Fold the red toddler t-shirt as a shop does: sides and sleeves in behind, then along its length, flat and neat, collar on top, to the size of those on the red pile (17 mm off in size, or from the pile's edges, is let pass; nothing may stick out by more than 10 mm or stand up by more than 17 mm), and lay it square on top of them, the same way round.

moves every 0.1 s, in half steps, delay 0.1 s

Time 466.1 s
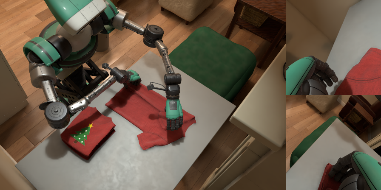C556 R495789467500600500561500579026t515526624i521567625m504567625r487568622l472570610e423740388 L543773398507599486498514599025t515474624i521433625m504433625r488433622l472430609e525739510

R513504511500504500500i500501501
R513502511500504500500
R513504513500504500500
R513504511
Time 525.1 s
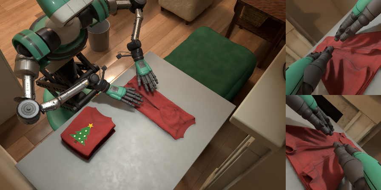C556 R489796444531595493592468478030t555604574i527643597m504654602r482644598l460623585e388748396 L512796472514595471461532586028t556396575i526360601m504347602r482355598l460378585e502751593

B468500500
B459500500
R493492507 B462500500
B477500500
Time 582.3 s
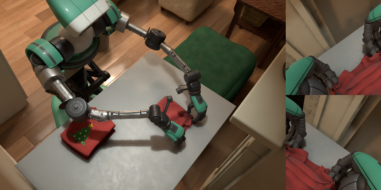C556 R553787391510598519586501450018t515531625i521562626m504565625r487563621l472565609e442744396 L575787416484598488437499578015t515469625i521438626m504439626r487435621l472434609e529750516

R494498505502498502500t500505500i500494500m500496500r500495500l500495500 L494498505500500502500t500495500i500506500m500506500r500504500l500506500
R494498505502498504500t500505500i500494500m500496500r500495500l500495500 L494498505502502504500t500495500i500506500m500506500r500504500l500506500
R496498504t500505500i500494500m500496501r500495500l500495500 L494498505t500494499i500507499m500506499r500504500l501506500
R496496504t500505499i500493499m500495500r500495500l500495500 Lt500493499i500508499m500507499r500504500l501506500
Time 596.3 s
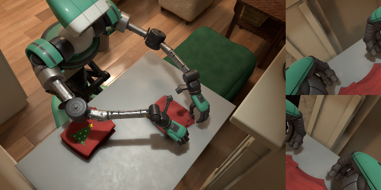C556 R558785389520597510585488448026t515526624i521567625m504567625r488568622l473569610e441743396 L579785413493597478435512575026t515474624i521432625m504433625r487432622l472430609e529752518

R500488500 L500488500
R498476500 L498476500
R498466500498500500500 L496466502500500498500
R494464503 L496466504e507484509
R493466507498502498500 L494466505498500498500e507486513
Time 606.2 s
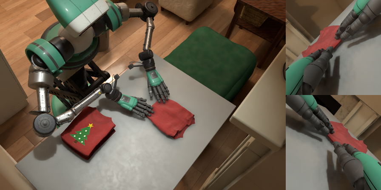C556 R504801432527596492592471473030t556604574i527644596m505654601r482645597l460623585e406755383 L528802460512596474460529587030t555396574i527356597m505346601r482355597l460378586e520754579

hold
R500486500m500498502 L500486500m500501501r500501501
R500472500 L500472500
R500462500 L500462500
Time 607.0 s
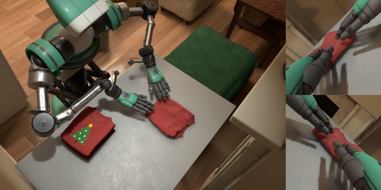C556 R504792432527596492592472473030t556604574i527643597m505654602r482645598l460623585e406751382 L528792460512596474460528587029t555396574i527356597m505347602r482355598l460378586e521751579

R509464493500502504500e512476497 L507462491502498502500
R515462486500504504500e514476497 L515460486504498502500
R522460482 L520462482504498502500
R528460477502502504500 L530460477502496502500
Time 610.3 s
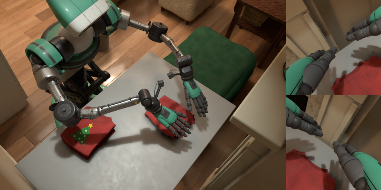C556 R544770399516598514585494448030t556604574i527643597m505654602r482645598l460623585e433739389 L566770424489598482436507577039t573415586i525366607m504355610r483359601l461378586e532749530

Lt456589539i497523515m500534516r504524516l509514514
Lt445571521i498517508m500524508r503526514l509515513
Lm500515503r502519508
Lt482519497r501511504
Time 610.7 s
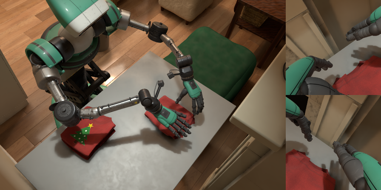C556 R544771399516598514585494448030t556604574i527643597m505654602r482645598l460623585e433739389 L566771424489598482436506577096t526505625i521394624m504390625r487389620l471395601e532749530

Lt490507498m500503500
Lt493503499
Rt503498501i500498502
Rt519481511i498490510m500496503r500498502l500499501
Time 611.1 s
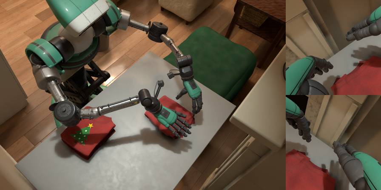C556 R544771399516598514585494448030t556603574i527643597m505654602r482645598l460623585e433739389 L566771424489598482436506577096t515512623i521395624m504393625r487393621l472399604e532749530

Rt521453530i496483517m500481515r502489510l502497504
Rt500425544i495469523m499465520r503478517l505492510
Rt456411539i496476516m499467515r504476516l509485515
Rt445429521m500476508r503475513l509485513
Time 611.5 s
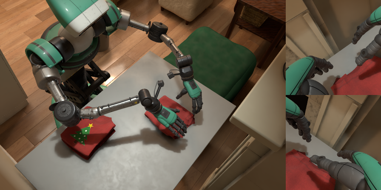C556 R544771399516598514585494448083t549516624i521612621m504617623r486621616l467611597e433739389 L566771424489598482436506577096t515512623i521395624m504393625r487393621l472399604e532749530

Rt459460505i499491504m500486503
Rt481481497r501490504l503496503
hold
R498500496500502500500t493505500i500494502m500493500r500492501l501496503 L502498502500498500500t500493501i500510501m500506500r500506500l500506503
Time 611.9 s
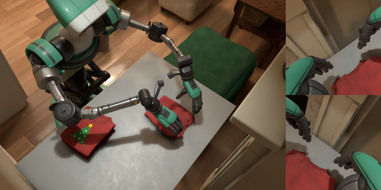C556 R544771399516598514585494448096t519488623i521606624m504607625r487607621l472605602e433739389 L566771424489598482436506577096t515512623i521395624m504394625r487393621l472399604e532749530

R493500493502504502500t495514501i500489501m500488500r500488500l501491505 L507500507502496500500t500488501i500516501m500511500r500512500l500510505
R489500489502506502500t497516501i500488501m500488500r500488500 L509500511502494502500t500486501i500515501m500512500r500513500l500511504
R489500487502506500500t499512500i500489500m500488500r500488500l501492504 L509500511500494502500t500489501i500513500m500512500r500513500l500511502
R489502487500506500500t500511500i500490500m500488500r500488500l500490503 L509500511500494502500i500513500m500512500r500513500l500511501
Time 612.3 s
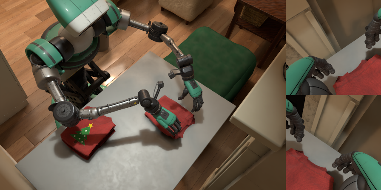C556 R542771397516598514583495445070t515506625i521591626m504591625r487591622l472594607e431740388 L567771426488598482433505574069t515496627i521415625m504409625r487410621l473414609e532749530

R489504487502506502500t500512500i500489500m500488500r500488500l500490502 L509502513500494502500i500512500m500512500r500513500l500513500
R489504487502506502500t500512500i500490500m500488500r500488500l500490501 L511504513500494502500t500499498i500512500m500512500r500512500l500512500
R489504487502508502500t500510500i500490500m500488500r500488500l500488500 L511506513500492502500t500493499i500510500m500512500r500512500l500505500
R489506487502508500500t500509500i500489500m500488500r500488500l500487500 L509506511500492502500t500490500i500505500m500512500r500511500l500505500
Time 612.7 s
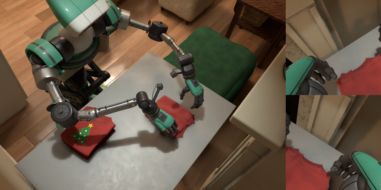C556 R541772394515598515581496441045t515519625i521579626m504578625r487578622l472581609e430740388 L569772428488598482430504571053t515494625i521428625m504422625r487424621l472426609e532749532

R489508487502508500500t500498500i500498500m500499500r500495500l500493500 L509508511502492502500t500489500i500503500m500505500r500505500l500503500
R489508487502508502500t500509498i500494499m500497499r500495500l500495500 L509508511502492502500t500488500i500502500m500505500r500503500
R489508487502510502500t500501500i500496500m500497500r500498500 L509510511500490502500t500488500m500503500
R491510487502510502500t500504500i500494500m500495500r500498500 L507510511500490502500t500493499i500505499m500504499
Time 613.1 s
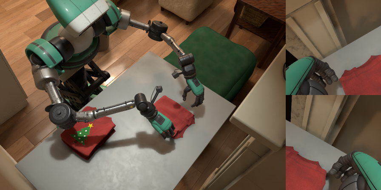C556 R538773392516598515577498437031t515525624i521571625m504572625r487570622l472572609e428741387 L571773430487598482426503567033t515479625i521432625m504430625r487430621l472429609e532750533

R491512489502508502500t500504500i500497500m500499500r500499500 L507512511502492502500t500499500i501500500m500501500r500501500
R491512491502508502500t502520495i500490498m500495499 L507512509502492502500t500496499i500501500m500501500
R493514493502510502500t500499500i500499500m500499500 L507516507500490502500t501486497i500505499m500503499
R493516495502508502500t499494501i500502500 L505518506500490502500t500498500i499500500m500501500
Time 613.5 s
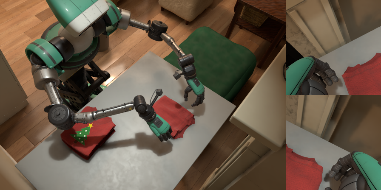C556 R537776390516597516573499432015t516536622i521564625m504567625r487569622l472571609e427742386 L573776432487598482421501562023t515472623i521434625m504433625r488431621l472429609e532751534

R493520495502508502500 L503520506502492502500i500497501m500499501
R493522495500508500500 L502522504502494502500m500498501
R496524496500508500500t500499500 L502522502500494502500i500498500
R498522498500506502500e500502500 L500522502500494500500
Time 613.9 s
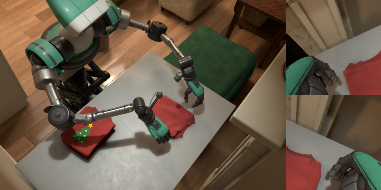C556 R536781388516597516569500428028t515525624i521568625m504568625r487569622l472571609e426744386 L574781433487597482418499558027t515474624i521432626m504432626r488431621l472429609e532753534

R498520500502504502500 L500520502500494500500
R498518500 L500520502
R498516500500502500500 L500516500e500500502
R500516500 L500516500
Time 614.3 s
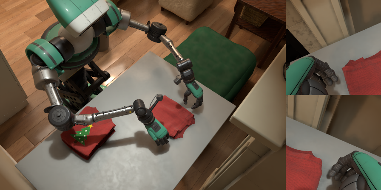C556 R535785388516597516567501426028t515525624i521568625m504568625r487569622l472571609e426745386 L574785433487597482417499555027t515474624i521432625m504432626r488431621l472429609e531754535

R500516500 L500514500
R500514500 L500514502
hold
hold
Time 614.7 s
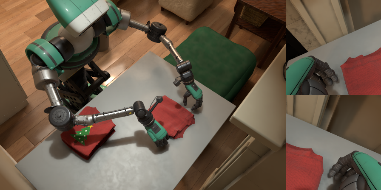C556 R535787388516597516567501426028t515525624i521568625m504568625r487569622l472571609e426746387 L574788433487597482417499555027t515474624i521432625m504432626r488431621l472429609e531755535

L498498500
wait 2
R502498504 L498500498
R505498506 L498500496
R507498507 L495500494
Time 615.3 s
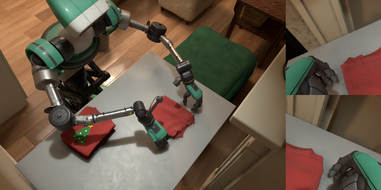C556 R536787389516597516567501426028t515525624i521568625m504568625r487569622l472571609e427746387 L573787433487597482417499555027t515474624i521432625m504432626r488431621l472429609e531755535

R507500507 L495498494502498500500
R507500509 L493498495
R507498509 L493500493
R507498511 L493500493
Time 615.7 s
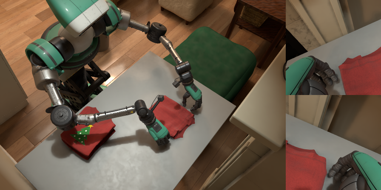C556 R537787391516597516567501426028t515525624i521568625m504568625r487569622l472571609e428746388 L572788431487598482416499555027t515474624i521432625m504432626r488431621l472429609e531755534

R509498511 L493500493500500502500
R509500511 L493500495
R507500509 L493500495
R507500509 L493500493
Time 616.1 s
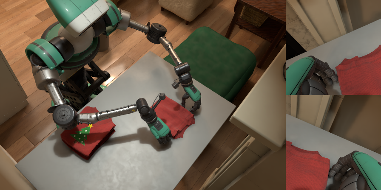C556 R539787392516597516567501426028t515525624i521568625m504568625r487569622l472571609e430746389 L571788430486598483416498555027t515474624i521432625m504432626r488431621l472429609e531755533

R507500509 L493498493
R507500509 L495498494
R505500506 L496500496
R502500504
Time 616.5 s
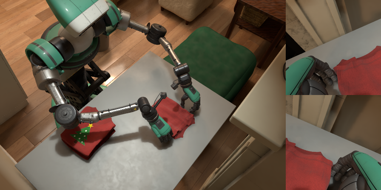C556 R541788394516597516567501426028t515525624i521568625m504568625r487569622l472571609e432746390 L570788429486598482416498555027t515474624i521432625m504432626r488431621l472429609e531755532

hold
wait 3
R500498502 L500498500
R502498504 L498498498
R505498506 L498498498498502498500
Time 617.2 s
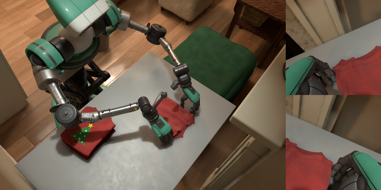C556 R541788395516597516567501426028t515525624i521568625m504568625r487569622l472571609e432746390 L570788428486598483416498555027t515474624i521432625m504432626r488431621l472429609e531755531

R503500506 L498498498
R503500506
R503500506 L498498498
hold
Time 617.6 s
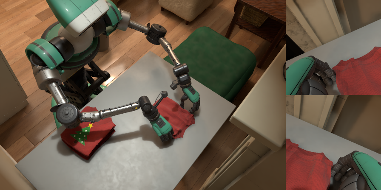C556 R542788396516597516567501426028t515525624i521568625m504568625r487569622l472571609e433746391 L570788428487597482417499555027t515474624i521432625m504432626r488431621l472429609e531755532

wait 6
Rt500498500i500502500m500502500r500502500l500501500 Lt500502500i500499500m500499500r500499500l500499500
R500498498t500493500i500507500m500507500r500507500l500507500 L498498502t500507500i500493500m500493500r500493500l500493500
Rt500487500i500512500m500512500r500512500l501511500 Lt500512500i500488500m500488500r500488500l500488500
R498498498502500498500t500484500i500516500m500516500r500516500l500516500 L500500504t500516500i500484500m500484500r500487500l500484500
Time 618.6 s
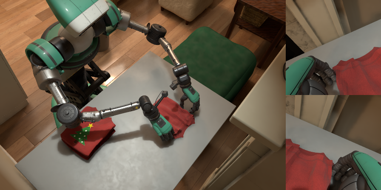C556 R542788396516597516567501426041t515519624i521575625m504575625r487576622l472578609e433746391 L569788428487597482417499555040t515480624i521425625m504425626r487425621l472422609e531755532

R496500498t500486500i500514500m500514500r500514500l500512500 L500500504t500515500i500486500m500486500r500486500l500487499
R494500497r500508500 L503498506
R494498497l500502499 L503498508
R491498495 L505500510l500499500
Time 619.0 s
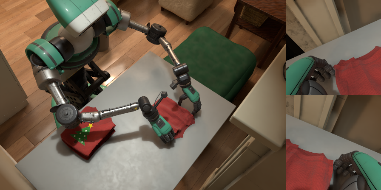C556 R541788395517597517567501426067t514506624i521588625m504588625r487589622l472590609e432747390 L570788429487597482417499555067t515494624i521412625m504412626r487412622l472410609e531755533

R491500493 L505500508
R489500491l500503499e491492493 L505498508
R489500491 L505498510
R489498491 L505498512
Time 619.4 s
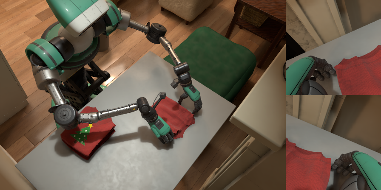C556 R539788393517597517567501426068t514505624i521589625m504589625r487589622l473588609e429746388 L571788431487597482417499555069t515495624i521412625m504411626r487411621l472409609e531755534

R489500489 L505500512
R487498487 L505500510
R487498487 L505500508
R489498491 L505498508
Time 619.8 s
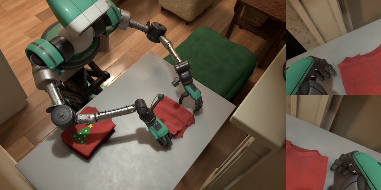C556 R537788391517597517567501426068t514505624i521589625m504589625r487589622l473589609e427746387 L572788433487597482417499555069t515495624i521412625m504411626r487411621l472409609e531755536

hold
hold
R500500500
hold
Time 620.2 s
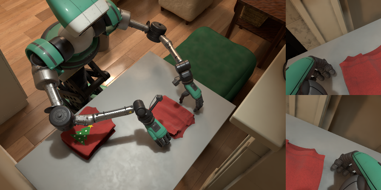C556 R536788390517597517567501426068t514505624i521589625m504589625r487589622l473589609e426746387 L573788434487597482417499555069t515495624i521412625m504411626r487411621l472409609e531755536

Rt501503500i500497500m500497500r500498500l500499500 L498500500t500496500i500503500m500503500r500503500l500503501
R496498504t501509500i500491500m500492500r500492500l500493500 L496500502t500491500i500509500m500508500r500509500l500509500
R495498507t500513500i500487500m500488500r500488500l500490500 L492500505t500487500i500512500m500512500r500512500l500512500
R491500507t500512500i500488500m500488500r500488500 L491498507t500488500i500512500m500512500r500512500l500510499
R491500507498500500500t500510500i500488500m500488500r500488500l499492499 L491498507t500490500i500512500m500512500r500512500l500510500
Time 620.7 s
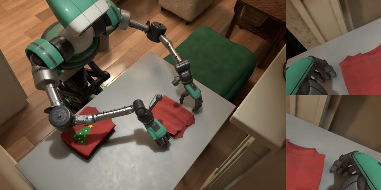C556 R535788391517597517567501426045t515517624i521576625m504577625r487577622l473579609e425746387 L571788434487597482417499555045t515483624i521423625m504423626r487423622l472422609e531756537

R489500509t500508500i500495500m500495500r500495500l499496500 L489498507500500502500t500491500i500505500m500506500r500505500l500506500
R489498511t500502500i500495500m500495500r500495500l500496500 L487498509t500498500i500505500m500505500r500505500l500505500
R489500511t500503500m500497500l500496500 L487498509t500497500
R489500511m500498500 L489500509t500498499m500502499
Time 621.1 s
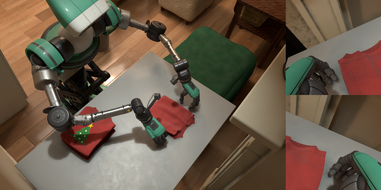C556 R533788393517597516567500426031t515523624i521569625m504570625r487570622l472573609e424746386 L569788436486597482417499555031t515477624i521431625m504431626r487430622l472429609e531756539

R489500511500498502500t501513497i500493499m500497499 L487500509t501489498i500506499m500504499
R489498511t500502500i500499500m500499500 L487500509t500499500i500501500m500501500
R489498511t500498500i500501500 L489498507t500494499i500503499m500502500
R489500509 L491498507500498500500t499504501i500497500m500498500
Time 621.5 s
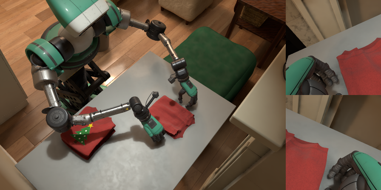C556 R531788395516597516568501427022t516529623i521566625m504568625r487569622l472571609e423747385 L567788438486597482417499555023t515471624i521434625m504433625r487431622l472429609e531756542

R491500507 L491498507t500503501e503494510
R495498507 L491500507i500497501
R499498508 L492500503
R503498510 L494500497t500501500
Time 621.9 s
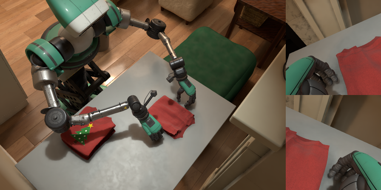C556 R529788397516597516568501427028t515525624i521568625m504568625r487569622l472571609e422747385 L565788439486597482416499555027t515474624i521432625m504431625r487431622l472429609e531756544

R505500510
R507502507 L495498494
R507500507 L495498494
R507500507 L495498494
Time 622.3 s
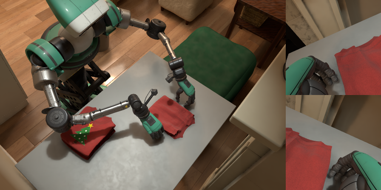C556 R531788398516597516568501427028t515525624i521568625m504568625r487569622l472571609e424747386 L564788438486597482416499555028t515475624i521432626m504431625r487431622l472429609e531756543

R507498507 L496500496
R505498508 L496500496
R505498510 L495500494
R507498509 L495498494
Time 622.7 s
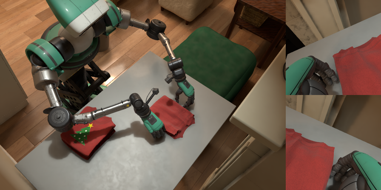C556 R532788400516597516568501427028t515525624i521568625m504568625r487569622l472571609e425747387 L563788437486597482416499555028t515475624i521432626m504431625r487431622l472429609e531756542

R507500507 L496498496
R507500507e508492503 L496498496
R505500508 L496500496
R505498508 L496500496
